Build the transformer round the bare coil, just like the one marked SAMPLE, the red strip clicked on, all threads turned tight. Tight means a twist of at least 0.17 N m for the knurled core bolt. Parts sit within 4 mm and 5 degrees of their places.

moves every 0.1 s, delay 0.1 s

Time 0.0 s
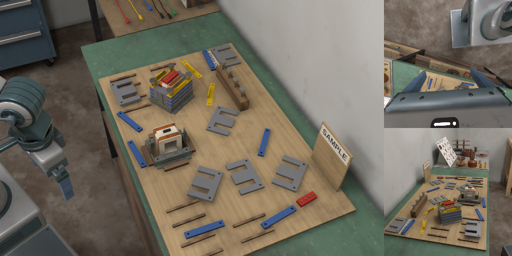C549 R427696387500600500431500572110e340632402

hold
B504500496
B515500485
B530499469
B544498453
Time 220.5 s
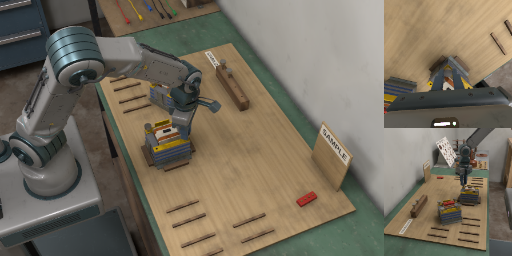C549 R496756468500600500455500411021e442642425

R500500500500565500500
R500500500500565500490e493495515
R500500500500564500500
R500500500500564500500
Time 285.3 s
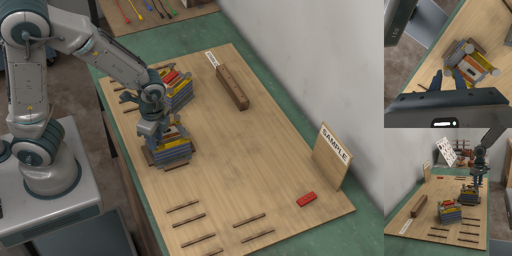C549 R474755459500600500519500598028e417632440

R500500500500436500500
R500500500499436500500
R500500500499436500500
R500500500500435500500
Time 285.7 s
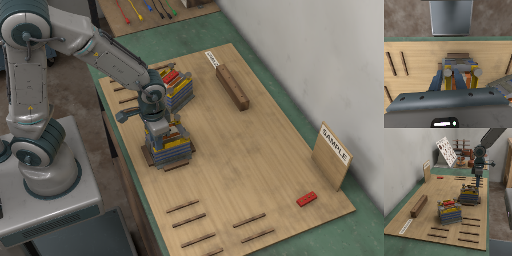C549 R474755459500600500436500576028e417632439

R501500500500435500500
R500500500500436500500
R500500500500436500500e501501494
R500500500500436500500
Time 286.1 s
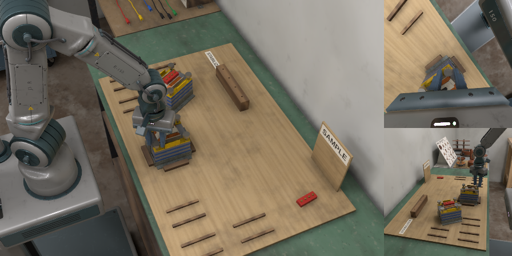C549 R474755459500600500400500497028e418632438

R501500499500436500500
R500500500500435500500
R500500500500436500500
R500500500500444500484
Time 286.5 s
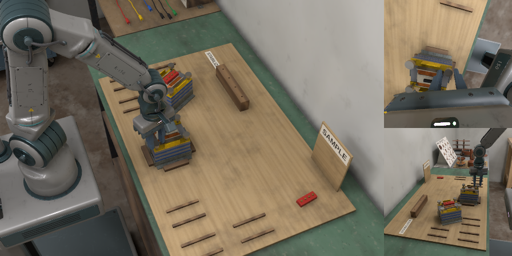C549 R474755459499600500441500420028e418633436

R500500500500485500500
R500500501501531499500
R500500501500559499500
R500500501500565500500
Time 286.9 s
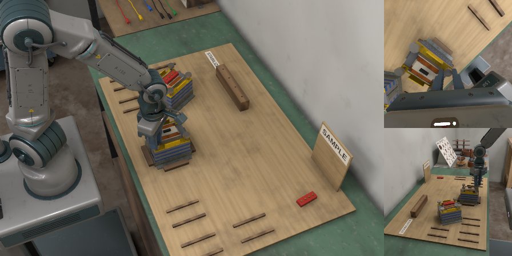C549 R474755459500600500443500418020e418632437

R500500501501565500500
R500499501501565500500
R500499501500565500500
R500499501500564500500
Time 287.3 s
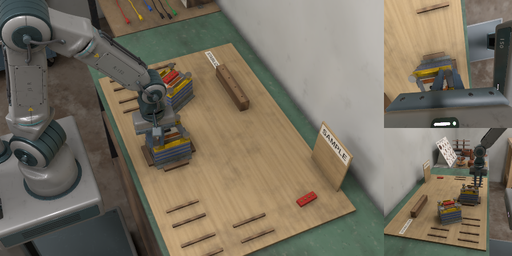C549 R474755459500600500400500494020e417632438

R500499500500564500500
R500499500501564500500
R500499500501565500500
R500499501500565500500
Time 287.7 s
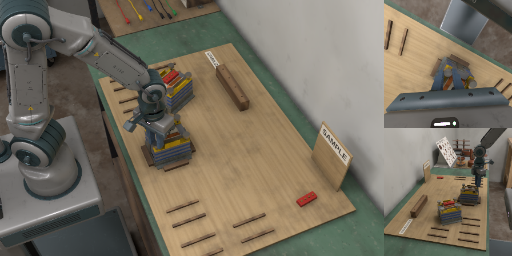C549 R474755459500600500433500574020e417632439

R500499501500565500500
R500499501500564500500
R500499501501564500500
R500499501501564500500
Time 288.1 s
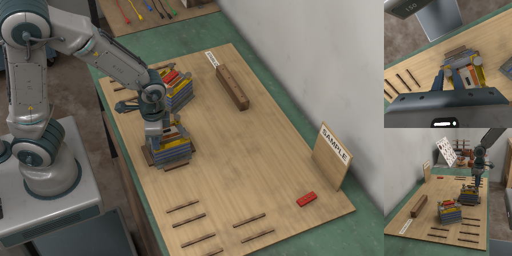C549 R474755459500600499516500599020e417632440

R500499500501565500500
R500499500500562500500
R500499500500548500500
R500499500500533500500
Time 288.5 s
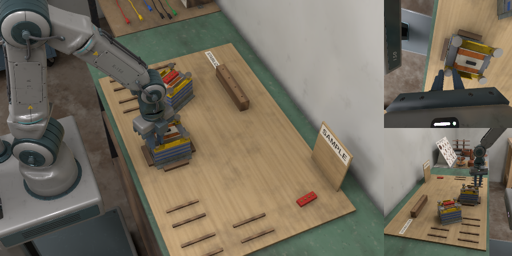C549 R474755459500600499586500552021e416632441

R500499500500524500500
R500499500500522500500
R500500500500522500500
R500500500500496500500
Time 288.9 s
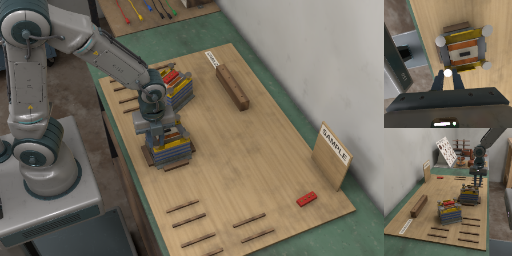C549 R474755459500600500598500520020e416632441

hold
hold
hold
hold
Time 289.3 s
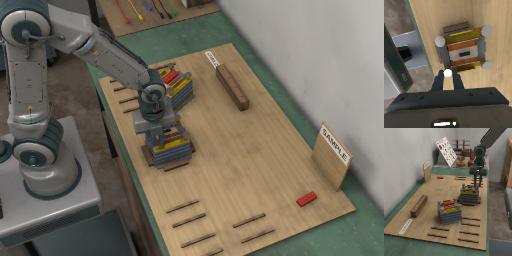C549 R474755459500600500596500526020e416632441

R500500499500524500500
R500500499500549500500
R499500499500563500500
R499500500500560500500
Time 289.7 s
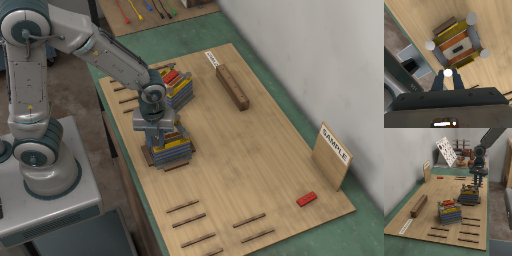C549 R474755459500600500597500474021e416632441

R499500500500539500500
R500500500500517500500
hold
hold
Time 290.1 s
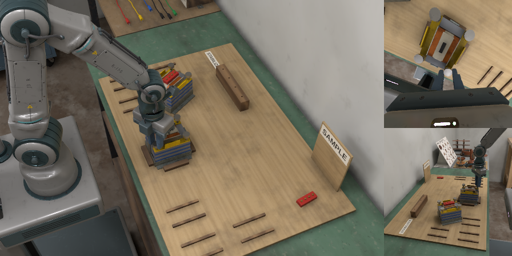C549 R474755459500600500582500442020e416632442

hold
hold
R500501500
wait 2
R500501500500504500500
R500501500500509500500
R500501500500512500500
R500501500500512500500
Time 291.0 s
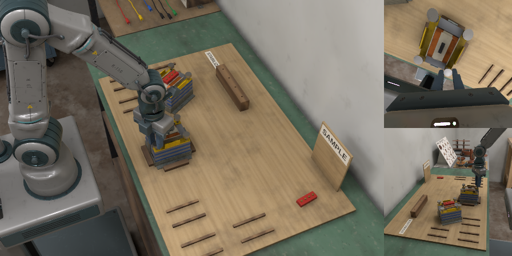C549 R474755459500600500577500437021e416632442

R500501500500511500500
R500501500500510500500
R500501500500508500500
R500501500500506500500
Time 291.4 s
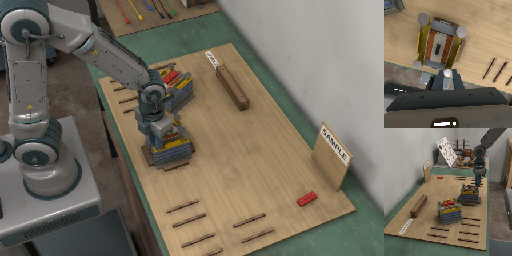C549 R474755459500600500568500426020e416632442

R500501500500504500500
hold
hold
R500501500500500500510
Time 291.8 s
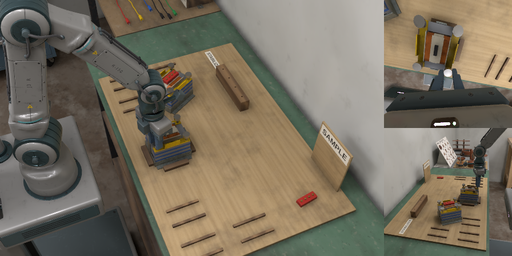C549 R474755459500600500564500423020e416632442

R500501500500500500507
hold
hold
R500500500500496500500
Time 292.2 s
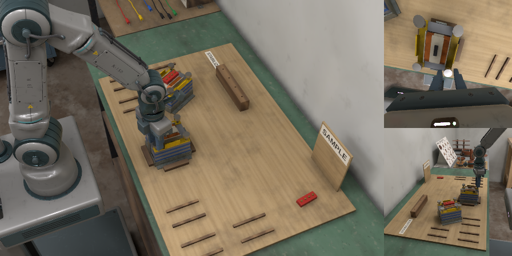C549 R474756459500600500564500423027e416632442

R500500500500477500500
R500500500500455500500
R500500499500443500500
R500500499500440500500
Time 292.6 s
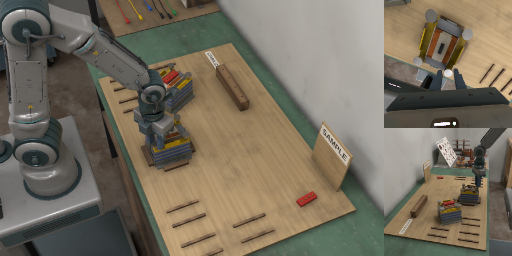C549 R474756459500600500589500455027e416632442

R500500500500440500500
R500500500500443500500
R500500500500461500500
R500500500500481500473
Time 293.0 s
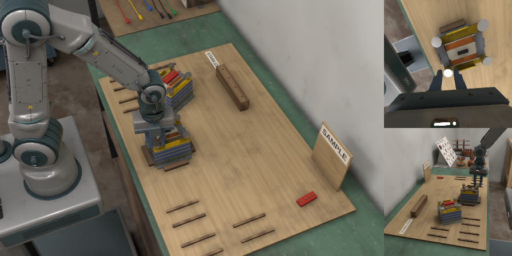C549 R474756459500600500594500533027e417632441

R500500500500494500500
hold
hold
hold
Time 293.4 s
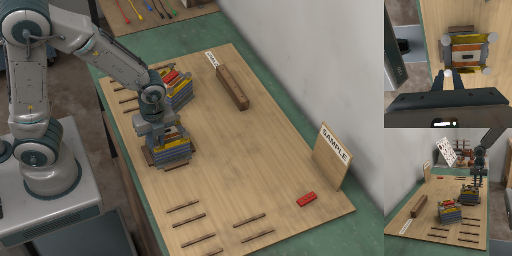C549 R474756459500600500591500542020e417632441

hold
R499500500500508500500
R499500500500515500500
R500500500500519500500
R500500499500518500500
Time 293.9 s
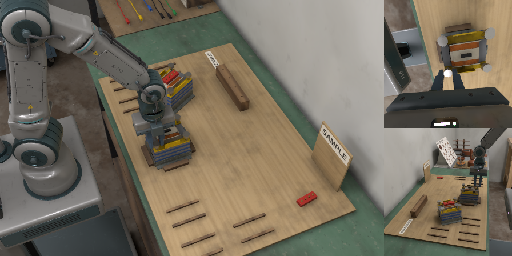C549 R474756459500600500596500527021e416632441

R500500499500514501500
R499500500500510500500
R499500500500507500500
R500500500500506500500
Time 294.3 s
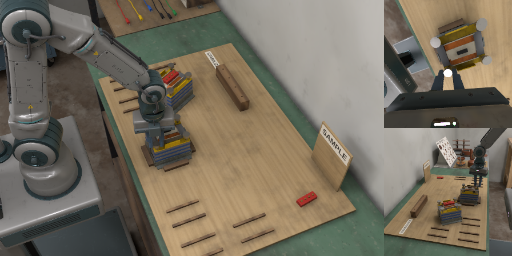C549 R474756459500600500599500511020e416632442

R500500500500506501500
R500500500500508500500
R500500500500512500500
R500500500500515500500
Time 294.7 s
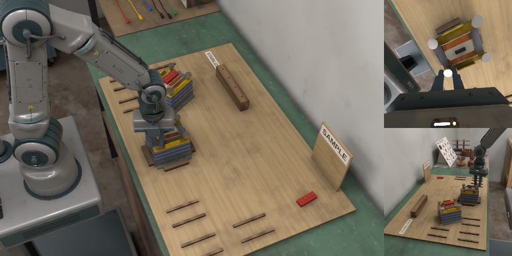C549 R474756459500600500600500501020e417632442

R500500500500497500500
hold
hold
hold
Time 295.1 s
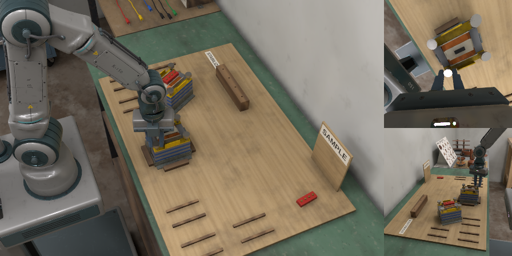C549 R474756459500600500600500503020e417632442

hold
R500500500500507500500
R500500500500514500500
R500500500500519500500
R500500500500519500500
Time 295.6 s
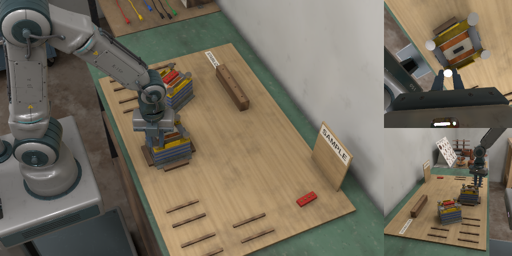C549 R474756459500600500600500492020e417632442

R500500500500515500500
R500500500500510500500
R500500500500507500500
R500500500500507500500
